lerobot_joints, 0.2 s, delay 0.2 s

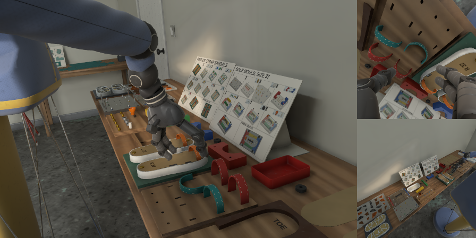R joints 90 67 -109 129 -56 -25 1, 626 -315 99, 34 15 -93, -77 61 -18, 97, tips 0 -62 177, 15 57 178, -15 58 178. Torso joints 782. Base. Camera 589 -1138 474, 3 95 -32, 99 -6 -9
{"j1.pos": 89.7, "j2.pos": 66.9, "j3.pos": -109.1, "j4.pos": 129.4, "j5.pos": -55.9, "j6.pos": -24.9, "j7.pos": 1.1, "grip.pos": 64, "thumb_x.pos": 0.0, "thumb_y.pos": -61.8, "thumb_z.pos": 177.0, "index_x.pos": 15.2, "index_y.pos": 57.3, "index_z.pos": 178.1, "middle_x.pos": -15.2, "middle_y.pos": 58.0, "middle_z.pos": 178.1, "t1.pos": 781.7, "forward.pos": 0.0, "left.pos": 0.0, "turn_left.pos": 0.0}

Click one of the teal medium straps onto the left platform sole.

{"j1.pos": 85.3, "j2.pos": 72.3, "j3.pos": -108.0, "j4.pos": 131.0, "j5.pos": -46.1, "j6.pos": -29.2, "j7.pos": 7.7, "grip.pos": 63, "thumb_x.pos": 0.0, "thumb_y.pos": -59.8, "thumb_z.pos": 176.9, "index_x.pos": 15.2, "index_y.pos": 59.1, "index_z.pos": 178.1, "middle_x.pos": -15.2, "middle_y.pos": 58.9, "middle_z.pos": 178.1, "t1.pos": 781.7, "forward.pos": 0.0, "left.pos": 0.0, "turn_left.pos": 0.0}
